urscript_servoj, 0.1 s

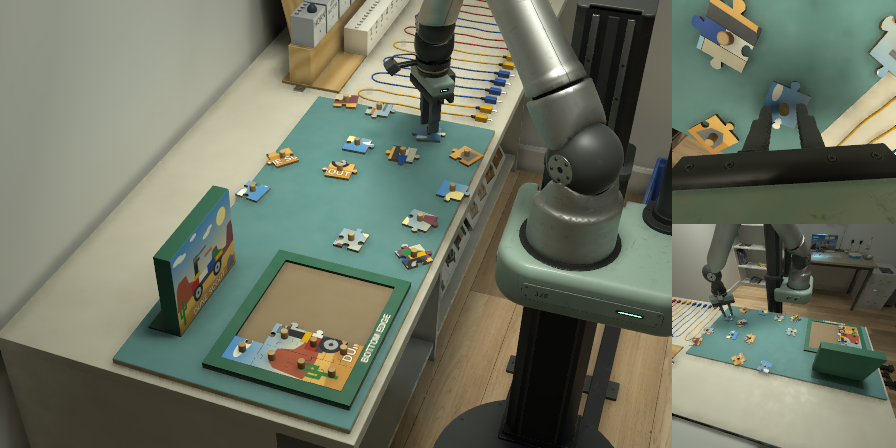R joints 124 39 -17 108 18 36 -103, -324 -337 44, 0 0 -100, -76 -65 0, 28. Torso joints 515. Camera 1342 67 1115, -74 -27 -62, -34 94 -1
servoj([2.1636, 0.6789, -0.2959, 1.8837, 0.3180, 0.6265, -1.7929])
rq_move(191)
set_torso([0.515])

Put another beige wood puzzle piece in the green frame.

servoj([2.1704, 0.6978, -0.2878, 1.8816, 0.3249, 0.6094, -1.7983])
